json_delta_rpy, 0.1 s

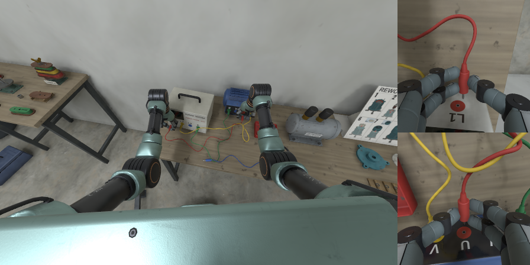R 627 -294 82, 21 0 -98, 30 95 6, 8, tips 0 -13 145, 12 13 146, -12 12 147. L 586 138 69, 3 -3 -100, 28 96 -2, 8, tips 0 13 145, 12 -13 146, -12 -12 146. Base. Camera 125 -5 721, 54 -3 -84, -5 -100 0

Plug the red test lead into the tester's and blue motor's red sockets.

{"right": {"position": {"x": 0.2, "y": -0.4, "z": -2.0}, "rotation": {"roll": -0.1, "pitch": -0.1, "yaw": 0.7}, "grip": 0.00}, "left": {"position": {"x": -0.1, "y": -0.5, "z": -2.9}, "rotation": {"roll": 0.1, "pitch": -0.2, "yaw": -0.4}, "grip": 0.00}}
